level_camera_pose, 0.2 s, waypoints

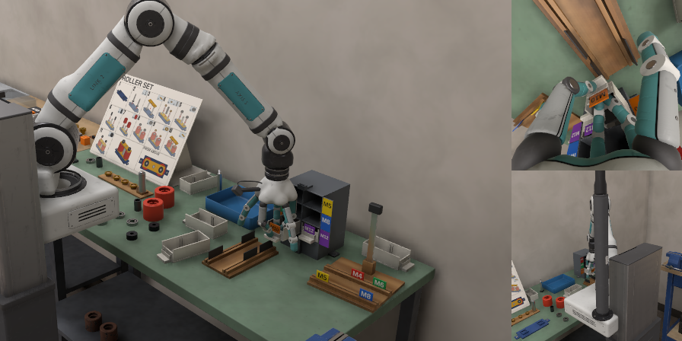R 81 777 1478, 2 100 1, 68 -2 73, 13, tips 0 -14 146, 89 -29 145, 5 14 147, -5 14 147, -90 -29 145. Base. Camera 852, 2 38 92, 100 -4 0
R520694619502600501568498573013t500500500i500500500m500500500r500500500l500500500 B500500500

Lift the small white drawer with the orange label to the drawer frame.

R520694619501600501568499573017t500501501i501500500m508499500r491499500
